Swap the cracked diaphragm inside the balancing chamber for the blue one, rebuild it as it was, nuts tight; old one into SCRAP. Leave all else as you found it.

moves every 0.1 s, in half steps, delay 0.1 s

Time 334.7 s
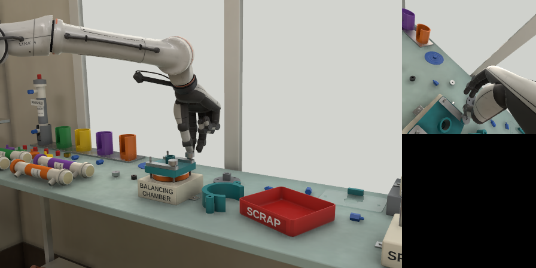C511 R493566531500600499540500592026t522548675i534595678m509596678r486558593l470556584e387493463

R512500446t503490502
R517500464t499490502
Rt494492501
Rt493497500
Rt495499500
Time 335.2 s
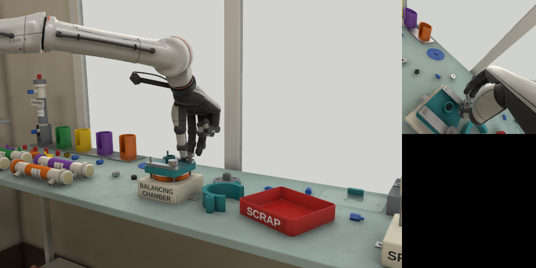C511 R495566524500600500541500591039t525535677i534595678m509596678r486558593l470556584e388492461

R502498498t498502500
R522498503
R542498513t500503499
R535500533
R511498550t500507499
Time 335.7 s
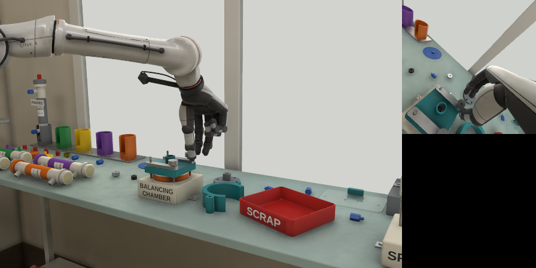C511 R502566526500600499541501591041t519533677i534595678m509596678r486558593l470556584e394496463

R477498547t502507499
R453498531t504505500
R446498496t505500500
R457498465t504496501
R487496450t501495501
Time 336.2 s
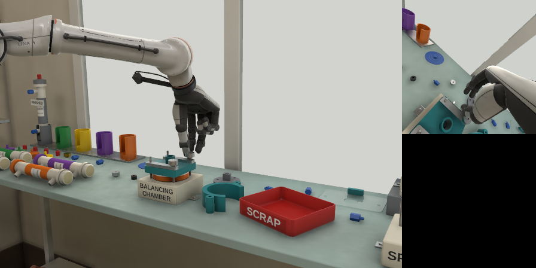C511 R494566532500600499540501591030t523544675i534595678m509596678r486558593l470556584e390494464

R515498452t499494501
R541500471t497495501
R552498499t494499500
R537500531t496503499
R511498550t499506499
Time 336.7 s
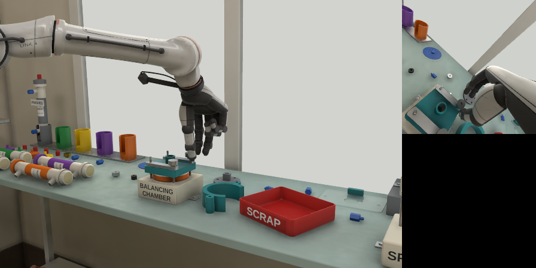C511 R501566525500600500541500591041t520533677i534595678m509596678r486557593l470556584e392495462

R477498545t501505499
R453498529t504504500
R444496498
R457498467t505495501
R487498448t501494501
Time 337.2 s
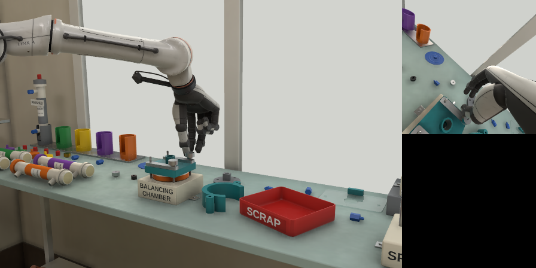C511 R493566531500600499541500591032t523542676i534595678m509596678r486557593l470556584e387492463

R512498446t500494501
R513496458t497496501
R503494472
Rt498501500
R496496496t499502499
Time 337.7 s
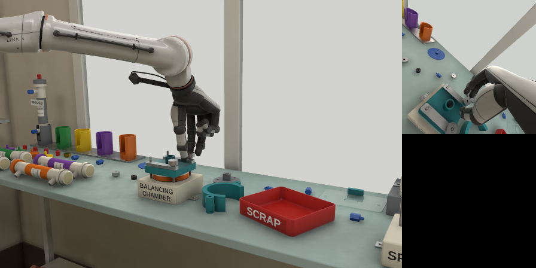C511 R494565522500600500541500591038t522535677i534595678m509596678r486557593l470556584e387492460

Rt499502499
hold
Rt500503500i500496500m500497500
Rt500504500i500494500m500495500
Rt500504500i500494500m500495500
Rt500504500i500494500m500495500
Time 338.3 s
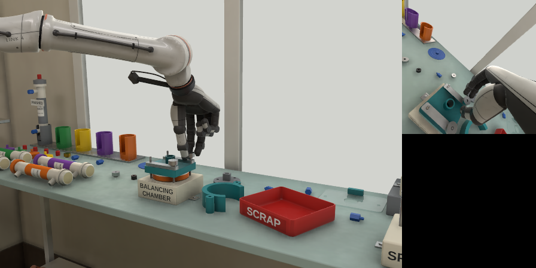C511 R494565522500600500541500591029t521540676i534590678m509592678r486557593l470556584e387492460

Rt500503500i500494500m500495500
Rt500503500i500494499m500495500
Rt500504500i500493499m500495500
Ri500499500m500495500
Rt500501500i499499500m500499500
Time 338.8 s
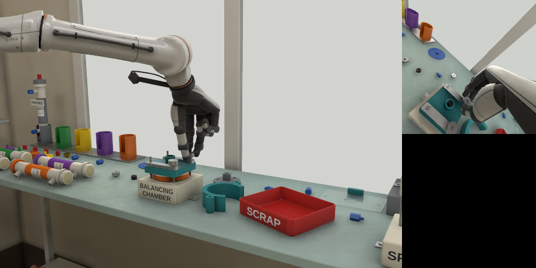C511 R494565522500600500541500591018t522544677i534583678m509585678r486557593l470556584e387492460

Rt500505498i499498498m499498498r500500498l500500498
R498498498t500506498i499496498r500500496l501500496
R498488498m500497498r500500496
R498476498t501506499m500496499r500500496l501501496
R498472500r500500496l501501496
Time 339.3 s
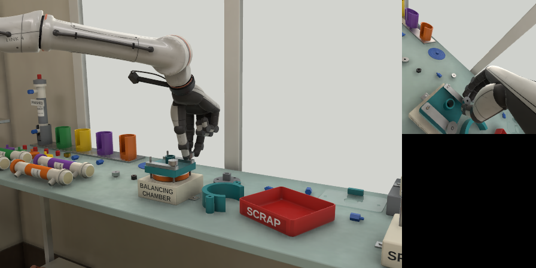C511 R494564522500600500541500591017t521545676i534583677m509585677r486557589l470556581e386492460

R500472506t501507499i499496500r500501496
R511470540t501508498i499495499r500501496l500501497
R524472575500502500500t501509498m500496498r500501496l500501497
R529486597500504500500m500495498r499501496l500501497
R531502601500504500500r499501497l500501497
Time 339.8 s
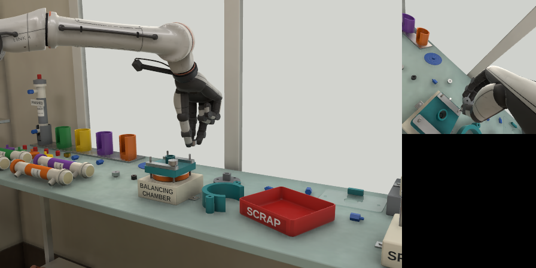C511 R497557529500600500541500591017t521545676i533582678m509584678r486558584l470558575e391494463

R527530593500504500500r499501497
R522558579502504498500r500502498l500501499
R513582548502504498500
R505598520502504498500
R502606504502504496500
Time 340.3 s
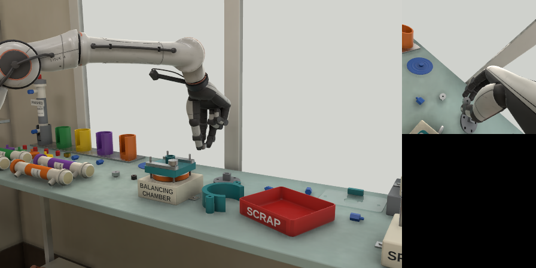C511 R504571552499600498545502589016t521545677i534582678m509584678r486560580l469559572e402505475

R498600500
R498570498502502498500
R498536496
hold
R498500500
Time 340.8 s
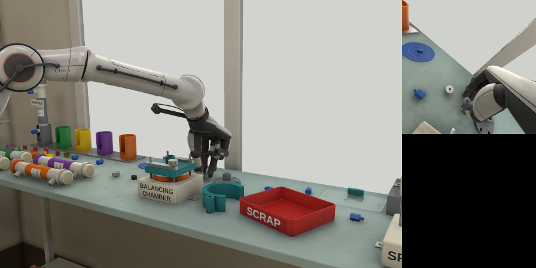C511 R504590552499600499547501589016t521545677i534582678m509584678r486560580l469559572e403506475

hold
hold
Rt500507498i500497499m500497499
Rt500502500i500499500m500499500
Rt500499500i500501500m500501500
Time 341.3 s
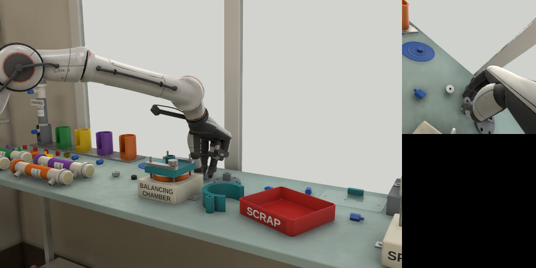C511 R504590552500600499547501588017t521545676i534582678m509584678r486560580l469559572e403506476

Rt500499500m500501500
Rt500498500i500502500m500502500
R498498498t500498500i500503500m500502500
Rt500494500i500507500m500506500r500499502l500499502
Rt501491500i500510500m500508500r500496504l500499504
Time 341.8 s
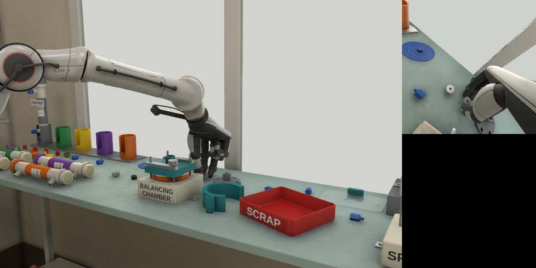C511 R504590552500600499547501588022t521542677i534585678m509587678r486560580l469559573e402506475

Rt501491500r500498508l500498504
Rt500496500i500505500r500499506l502496505
R498492500500502500500t500501500r500500504l501497505
R498458500500514500500t500504500r500500503l501499504
R498422500500530500500r500500503l501500503
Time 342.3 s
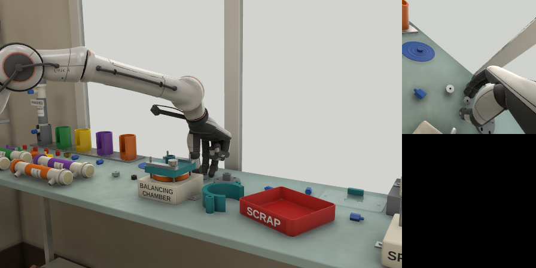C511 R504589552499600499548501588039t522535677i534595678m509595678r486557588l470555580e401505475

R496406498500544498500r500500503l501500503
R496414498500552498500r500500503
R496420494500558498500r500500503l500501502
R492428488498560500500
R487438476498560500500
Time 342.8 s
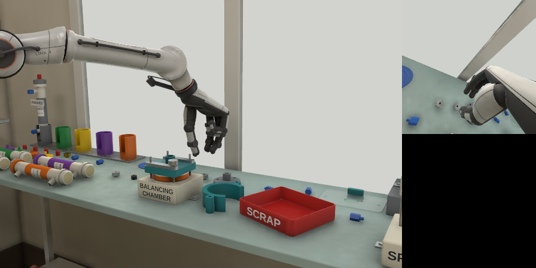C511 R504567551499600501582500557036t522538677i534595678m509595678r486557593l470555584e390497474

R483450464498560498500
R477466451498560498500
R474478441496560500500
R468488431496560502500
R464496423496560502500
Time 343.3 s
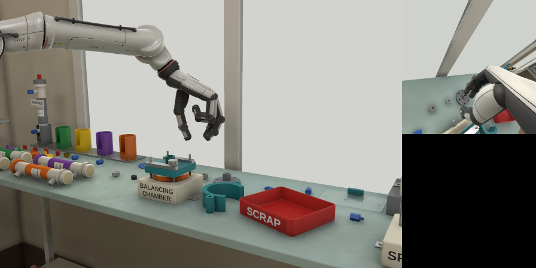C511 R499557539500600501600500504036t522538677i534595678m509595678r486557594l470556584e380491471

R464498421496560500500
R464500419496560502500
R464500419496560502500
R464500419496560502500
R464502421496562504500
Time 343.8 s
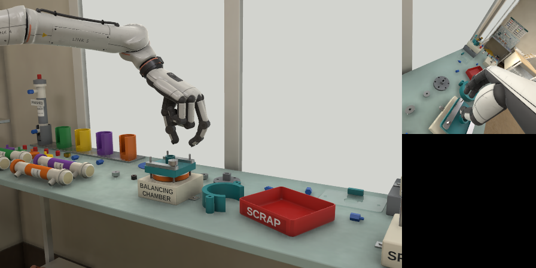C511 R489556518501600501587500450036t522538677i534595678m509595678r486557594l470556585e374488467

R464502423496560504500
R477502451496536504500
R491500478496514504500
hold
R498502500498500502500
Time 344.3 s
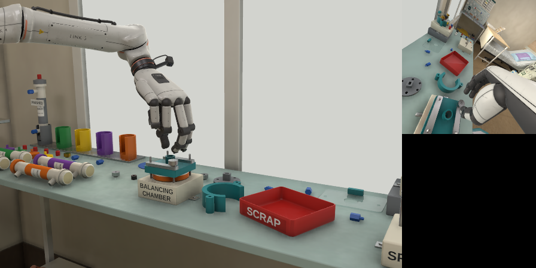C511 R484556506500600500565500424036t522538677i534595678m509595678r486557594l470556585e374488467

hold
hold
R498518498
R500538496
R500546498
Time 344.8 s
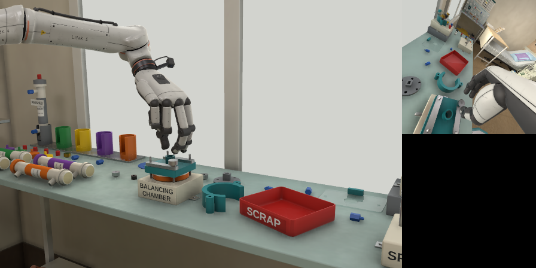C511 R484558506500600500565500424036t522538677i534595678m509595678r486557594l470556584e374488467

R498536498
R498518500
hold
hold
R498498498
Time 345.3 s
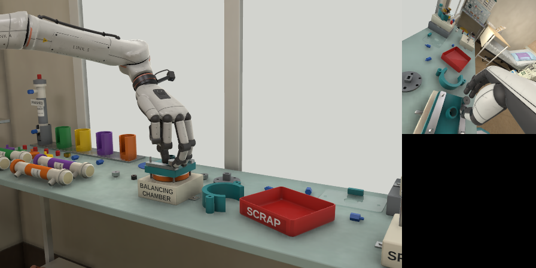C511 R484566506500600500565500424036t522538677i534595678m509595678r486557594l470556584e375489468

Rt500503500i500497500m500497500
Rt500505500i500495500m500494500
Rt500505500i500495500
Rt500505500i500495500m500494500
Rt499504500i500495500m500494500
Rt499504500i500495500m500494500
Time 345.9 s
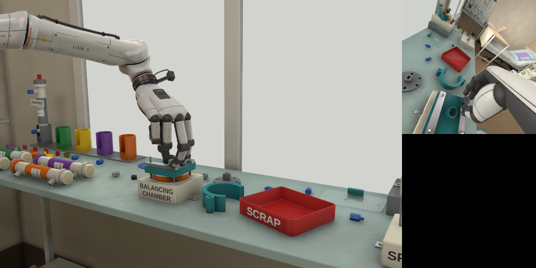C511 R484566506500600500565500424022t522544677i534589678m509587678r486557594l470556585e375489468

Rt500505500i500495500m500494500
Rt500501500i500499500m500499500
Rt501509497i499496498m500496497r500500498l500500499
Rt502519494i498492497m499492496r500500496l500500496
R500498500500494500500t502525491i498488496m499489494r500500496l501501496
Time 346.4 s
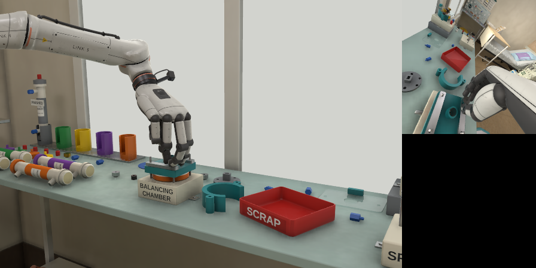C511 R483566506500600500565500424015t522547676i534585678m509582678r486557592l470556583e375489468

R500498498500466500500r500500496l501501496
R500498498500434500500t502524492i498488496m500489495r500500496l501501496
R500496498500420498500m500490496r500500496
R498496498502418498500r500501496l500501497
R498496500502424498500r499501496l500501497
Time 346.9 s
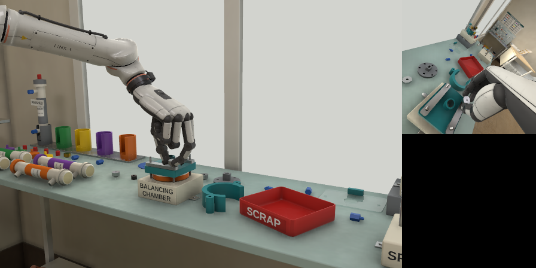C511 R484566505499600499595501469014t524547676i534585678m509581677r486557585l470557577e364484458

R498498500502430498500
R498498500502448498500t500524492r499501496l500501497
R500496500502474498500
hold
R498498500502500500500r500502499l500501499
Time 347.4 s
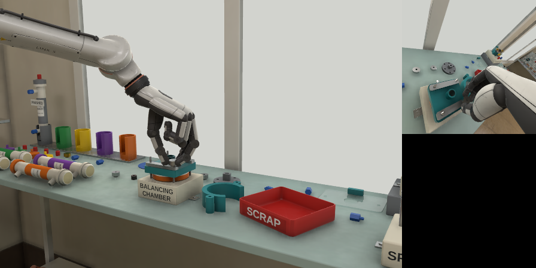C511 R484566505500600499600500508014t522548676i534584678m509581677r486558581l469559573e359483454

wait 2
Rt500513496i498493498m500494498
Rt500501500i500499500m500499500r500499500
Rt500499500i500501500m500501500
Rt500499500i500501500m500501500
Rt500499499i500502499m500502499
Rt500498500i500502500m500503500
Rt500492500i500508500m500511500r500499503l501497503
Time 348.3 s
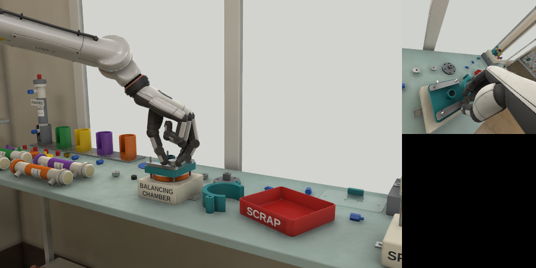C511 R484566505500600499600500507019t522545676i534587678m509584678r486559580l469560572e359483454

Ri499508500m500513500r500498509l500498504
R500498500m500509500l501497508
Rm500502500r500499504l501499505
R502500500500508500500r500500503
R510500498500522500500r500500503l500500502
